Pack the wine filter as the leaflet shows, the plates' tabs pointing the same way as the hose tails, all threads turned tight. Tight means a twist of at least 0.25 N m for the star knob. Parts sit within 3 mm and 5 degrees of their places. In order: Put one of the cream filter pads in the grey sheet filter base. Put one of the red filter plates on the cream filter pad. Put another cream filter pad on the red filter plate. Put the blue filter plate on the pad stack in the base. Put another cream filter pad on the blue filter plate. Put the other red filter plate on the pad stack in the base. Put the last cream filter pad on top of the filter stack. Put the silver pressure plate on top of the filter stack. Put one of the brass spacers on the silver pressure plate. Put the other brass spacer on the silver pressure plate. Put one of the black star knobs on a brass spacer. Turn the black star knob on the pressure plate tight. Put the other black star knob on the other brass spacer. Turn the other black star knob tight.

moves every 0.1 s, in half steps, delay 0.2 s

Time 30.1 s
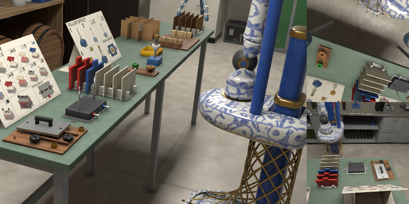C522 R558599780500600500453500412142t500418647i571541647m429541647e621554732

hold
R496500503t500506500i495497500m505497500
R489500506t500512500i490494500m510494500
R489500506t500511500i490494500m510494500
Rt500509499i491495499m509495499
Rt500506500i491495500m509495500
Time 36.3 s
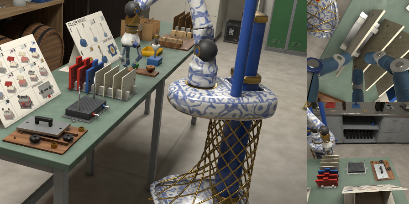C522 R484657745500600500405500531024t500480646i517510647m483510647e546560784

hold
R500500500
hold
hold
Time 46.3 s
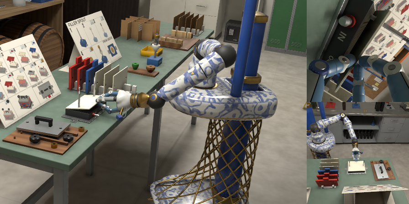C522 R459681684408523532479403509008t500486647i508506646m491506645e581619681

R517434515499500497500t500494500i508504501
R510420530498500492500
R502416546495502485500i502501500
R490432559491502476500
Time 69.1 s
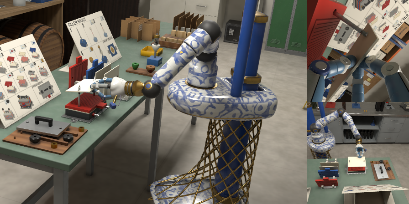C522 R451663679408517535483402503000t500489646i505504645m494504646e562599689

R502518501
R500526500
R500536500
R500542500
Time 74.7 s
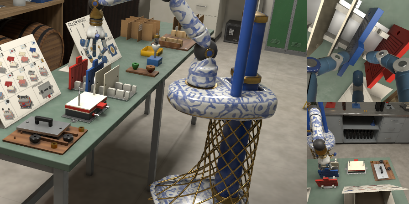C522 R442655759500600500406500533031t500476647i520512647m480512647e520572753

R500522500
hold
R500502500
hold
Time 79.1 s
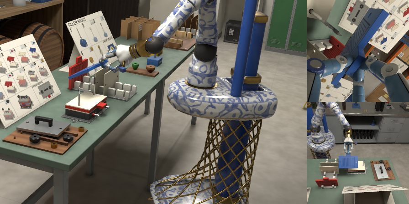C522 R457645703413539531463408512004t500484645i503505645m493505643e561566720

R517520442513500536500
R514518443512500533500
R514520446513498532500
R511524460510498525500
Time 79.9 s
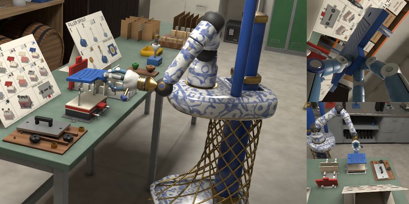C522 R462653684406500534500400499004t500484645i503506645m493505643e565592692

hold
hold
R499504502503500499500
R497508501504498500500
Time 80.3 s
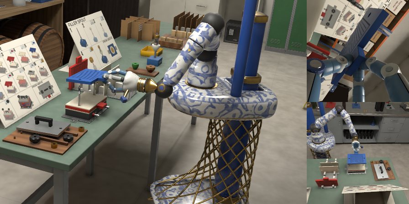C522 R462654684406500533500400499004t500484645i503506645m493505643e565592692

R497512501504498500500
R497516501
R497522501
R500526500
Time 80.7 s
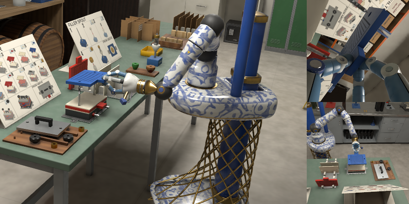C522 R462657684405499533500400496004t500484645i503506645m493505643e565594691

R502526501
R502524501
R500514500
hold
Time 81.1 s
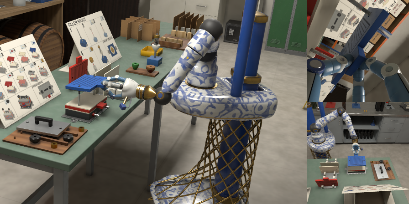C522 R462662684405499533500400496004t500484645i503506645m493505643e564599689

hold
hold
hold
R500504500
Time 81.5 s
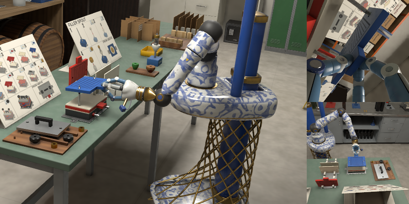C522 R462663684405499533500400496004t500484645i503506645m493505643e564599688

R499512497501500498500
R499524497
R500536500499500497500
R499542502499500495500
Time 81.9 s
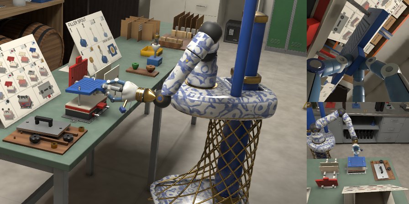C522 R462666683405500533499400496004t500484645i503506645m493505643e563601687

R499538502499498495500
R500528500
R500518500
R500508500
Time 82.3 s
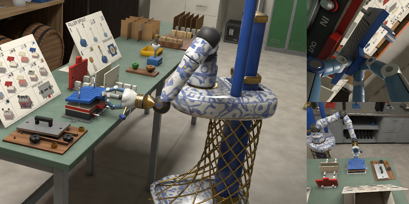C522 R461675683405503532495400497004t500484645i503506645m493505643e562606686

hold
hold
R502500501500500500500t500522487i475482477m523485481
R503500499t500508497i491493494m509495495
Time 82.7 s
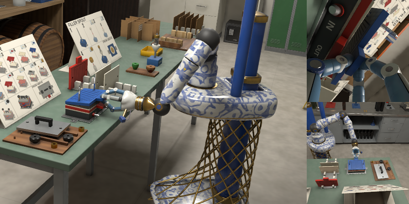C522 R461676683405504532495400497004t500484645i503506645m493505643e562606685

R505498499t500499500i501500500m500500501
R508498498t500499500i501500500m499500500
R518498494t500499499i501501499m499500499
R527496491t500499499i501501499m498501499
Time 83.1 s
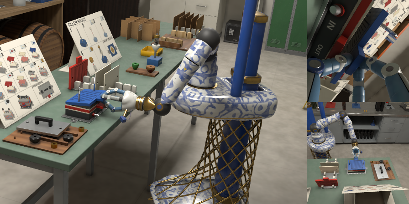C522 R462676683405504532495400497009t500481646i505507646m492506645e562606685

R531490491t500499499i501501499
R529478494
R523452505t500499500i506502500m496502501
R517430518499502497500t500500501i510503501m495502502
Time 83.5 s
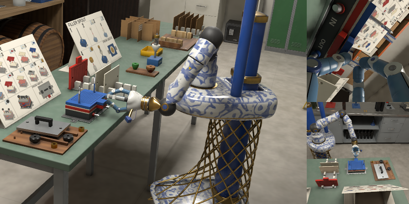C522 R469673681405504532495400497012t500479645i506508645m490507644e566603686

R516422531495502490500t500501501m495502502
R514424539491502480500i506501501m496502502
R510444541489502472500m497501501
R506466541488502467500
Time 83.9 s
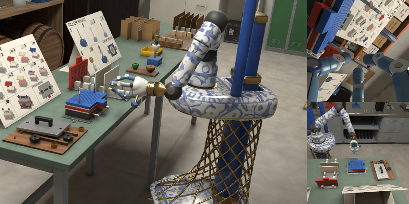C522 R473657687406513532486401500021t500480646i516510646m485509646e569584698

R504476540488502467500i501500500
R503476542488502467500
R503476542487502464500
R504476540487502464500
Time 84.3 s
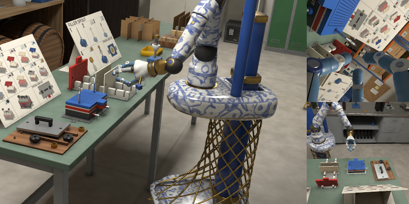C522 R474651696413539530462408509023t500480646i517510646m483510646e566567718

R501478540486502466500
R497482543486502466500
R492486547487502464500
R489492549489502465500
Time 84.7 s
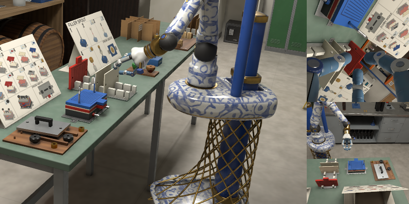C522 R474647706427564525439423519023t500480646i517510646m483510646e563558738

R485498552489502465500
R480504556487502464500
R475508560486502466500
R472512561486502466500
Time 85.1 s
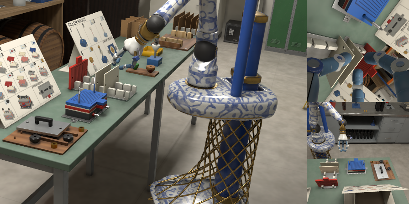C522 R472648717448583519421445526023t500480646i517510646m483510646e561556748

R474514562489502465500
R473514563489502465500
R473516563486500466500
R472516561486500466500
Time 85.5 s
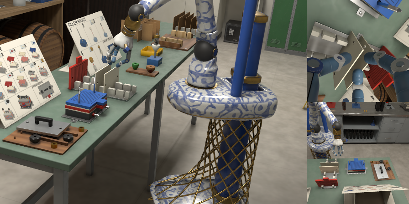C522 R466651731472595511410470531023t500480646i517510646m483510646e554557748

R476520555488500467500
R478524548489500472500
R486526531493500481500
R495528516
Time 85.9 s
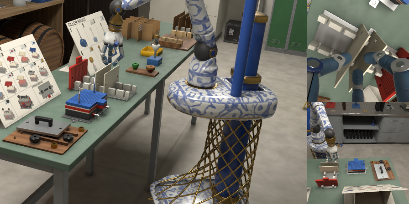C522 R461655742496600501406496533023t500480646i517510646m483510646e539562746

R500518504
R502504501500500500500
hold
hold
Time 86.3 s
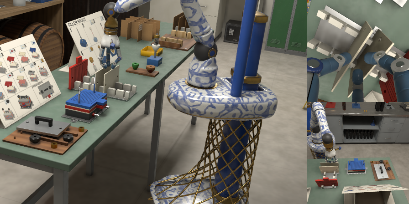C522 R460659744500600499406500533023t500480646i517510646m483510646e535564746

hold
hold
R500510500
R500520500e493506489
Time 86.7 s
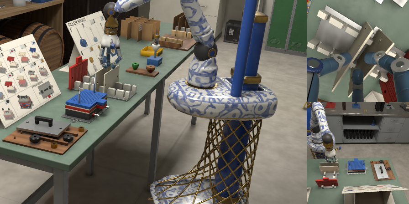C522 R460659744500600499406500533023t500480646i517510646m483510646e535564746

R498526499502502501500
R500530500
R502528501500500500500
R500522500
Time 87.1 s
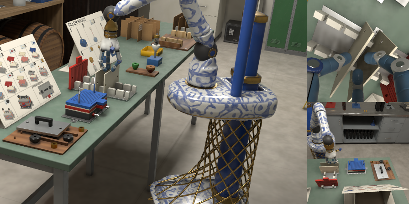C522 R460665744500600500406500534023t500480646i517510646m483510646e533566744

R500512500
hold
hold
Rt500502500i498499500m502499500
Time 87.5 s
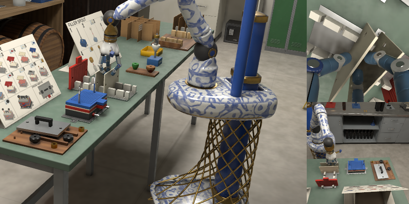C522 R460668744500600500406500533023t500480646i517510646m483510646e532566743

Rt500504500i496498500m504498500
Rt500504500
Rt500504500i496498500m504498500
Rt500504500i496498500m504498500
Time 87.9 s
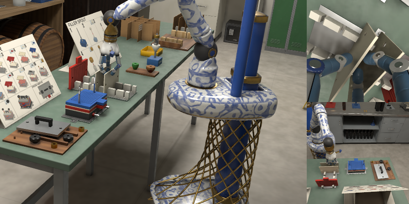C522 R460668744500600500406500533017t500484646i514508646m486508646e532566743

Rt500504500i496498500m504498500
Rt500504500i496497500m504497500
Rt500504500i496497500m504497500
Rt500499500i496497500m502498500
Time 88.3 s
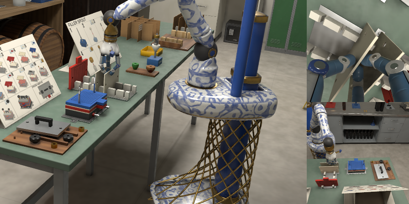C522 R460668744500600500406500533008t500488647i510506647m490506647e532566743

Ri495497500m500500499
Rt500502499i498498499m502499499
Rt500509496i492495494m509495495
Rt500514494i486491490m515491491
